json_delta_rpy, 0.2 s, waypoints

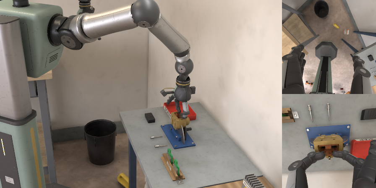R 233 -653 110, 0 0 -100, 78 63 0, 17, tips 0 -19 129, 23 102 129, 0 16 130, -23 102 129. L 484 -33 317, 0 0 -100, 0 -100 0, 126, tips 0 76 145, 23 -74 147, 0 -74 147, -23 -74 147. Base. Camera -1090 -1027 912, 82 35 -46, 40 -92 1

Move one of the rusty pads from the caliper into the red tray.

{"right": {"position": {"x": 0.2, "y": -0.7, "z": -0.5}, "rotation": {"roll": 0.5, "pitch": -0.3, "yaw": 0.0}, "grip": 0.00, "thumb": {"thumb_x": 0.0, "thumb_y": 3.0, "thumb_z": 0.0}, "index": {"index_x": 0.0, "index_y": -0.3, "index_z": 0.4}, "middle": {"middle_x": 0.0, "middle_y": -7.7, "middle_z": -1.6}, "ring": {"ring_x": 0.0, "ring_y": -0.3, "ring_z": 0.4}}, "left": {"position": {"x": 0.0, "y": 0.6, "z": -0.6}, "rotation": {"roll": -0.1, "pitch": -0.1, "yaw": 0.0}}, "base": {"forward": -0.1, "left": 0.1, "turn_left": 0.0}}
